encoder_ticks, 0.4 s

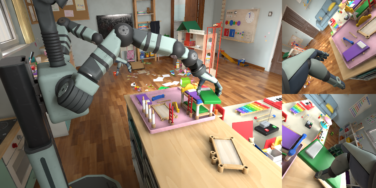R joints 134 -12 -32 81 -17 -23 38, 636 -320 204, 0 1 -100, 84 -54 0, 70, tips 12 -2 104, 18 79 105, 3 81 105, -10 80 102. L joints 163 40 30 132 47 1 -13, 449 228 204, 0 0 -100, -100 0 0, 81, tips 13 10 103, 18 -89 104, 3 -89 105, -11 -90 102. Torso joints 654. Base. Camera 10 -847 572, 42 81 -42, 87 -49 -6
3573,1913,1684,2964,1858,1781,2483,70,12,-2,104,18,79,105,3,81,105,-10,80,102,3900,2502,2385,3546,2579,2056,1898,81,13,10,103,18,-89,104,3,-89,105,-11,-90,102,654,0,0,2048

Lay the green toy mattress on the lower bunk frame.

3527,1982,1650,3012,1862,1881,2431,55,13,7,105,18,73,105,3,79,105,-10,78,102,3900,2502,2385,3546,2579,2056,1899,81,13,10,103,18,-89,104,3,-89,105,-11,-90,102,654,0,0,2048
